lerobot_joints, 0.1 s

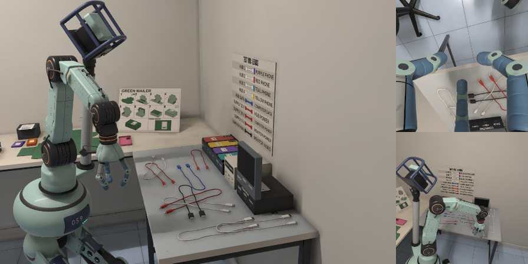R joints 19 -1 106 4 64 -110, 377 -120 170, 0 0 -100, 0 100 0, 49, tips 0 -32 147, 28 16 147, -28 16 147. Torso joints 130. Base. Camera 1215 -972 710, -48 83 -30, 87 49 -2
{"j1.pos": 18.7, "j2.pos": -1.2, "j3.pos": 105.7, "j4.pos": 4.1, "j5.pos": 64.5, "j6.pos": -110.1, "grip.pos": 34, "thumb_x.pos": 0.0, "thumb_y.pos": -32.2, "thumb_z.pos": 146.6, "index_x.pos": 27.8, "index_y.pos": 16.3, "index_z.pos": 147.1, "middle_x.pos": -27.8, "middle_y.pos": 16.3, "middle_z.pos": 147.1, "t1.pos": 129.8, "forward.pos": 0.0, "left.pos": 0.0, "turn_left.pos": 0.0}

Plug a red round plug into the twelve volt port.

{"j1.pos": 19.1, "j2.pos": -2.4, "j3.pos": 105.9, "j4.pos": 4.4, "j5.pos": 65.0, "j6.pos": -110.5, "grip.pos": 34, "thumb_x.pos": 0.0, "thumb_y.pos": -32.7, "thumb_z.pos": 146.7, "index_x.pos": 27.5, "index_y.pos": 16.2, "index_z.pos": 147.0, "middle_x.pos": -27.5, "middle_y.pos": 16.2, "middle_z.pos": 147.0, "t1.pos": 106.4, "forward.pos": 0.0, "left.pos": 0.0, "turn_left.pos": 0.0}
